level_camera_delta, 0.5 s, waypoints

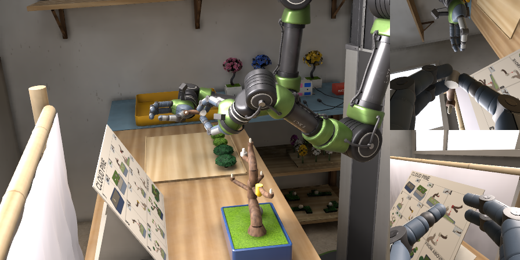R -145 468 1427, -65 -8 -76, -74 -19 65, 22, tips 0 -20 146, 12 19 146, -12 19 146. L 1 409 1236, -56 17 81, -11 96 -27, 7, tips 0 11 144, 12 -11 146, -12 -13 146. Base. Camera 734, -2 34 94, 100 6 0

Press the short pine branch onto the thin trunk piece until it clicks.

R500500500t500500500i500500500m500500500 L564514451421562543493t500481490i500518492m500518492 B500500500
